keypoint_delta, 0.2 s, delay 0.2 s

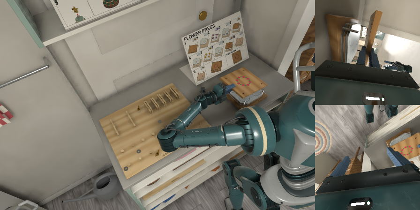R 643 659 696, 0 100 0, -99 0 -16, 110. L 297 885 766, 87 9 49, 8 -100 5, 11. Base. Camera 980, -10 79 61, 99 12 0

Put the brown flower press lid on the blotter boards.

R500500500 L503507484503511493505488495 B500500500
